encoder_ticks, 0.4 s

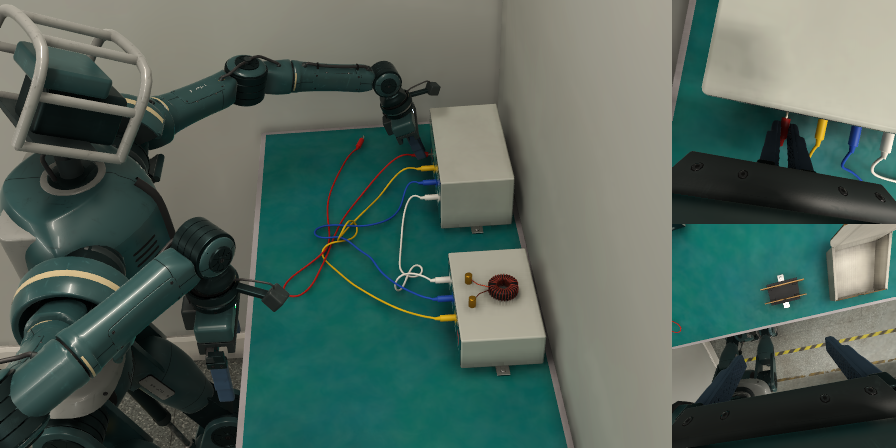R joints 3 116 29 125 -50 98 -136, 281 -308 357, 0 0 -100, 0 -100 0, 110. L joints 77 52 -91 41 98 -57 -13, 606 535 51, 34 0 -94, -1 -100 -1, 11. Torso joints 406. Base. Camera 491 -1168 1344, -4 75 -66, 100 -1 -8
2084,3371,2383,3468,1484,3168,505,110,2928,2637,1008,2518,3160,1397,1895,11,406,0,0,2048

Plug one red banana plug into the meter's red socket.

2076,3378,2385,3465,1485,3163,502,110,2920,2566,1031,2393,3178,1396,1835,0,406,0,0,2049
